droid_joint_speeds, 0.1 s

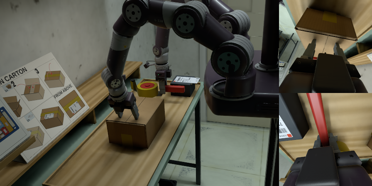R joints 30 57 15 94 -2 13 154, 398 -389 69, 0 -1 -100, 5 100 -1, 26. L joints -11 50 18 90 54 32 47, 459 14 140, -5 -42 -90, 99 -10 0, 61. Torso joints 785. Base. Camera 69 1061 740, 28 -87 -41, -96 -26 -9

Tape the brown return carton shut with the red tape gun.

[-0.06, -0.46, 0.05, 0.33, -0.34, -0.26, -0.37, 0.83, 0.00, 0.00, -0.01, 0.00, -0.01, 0.00, 0.01, 0.34, -0.001, 0.000, 0.000, 0.00]
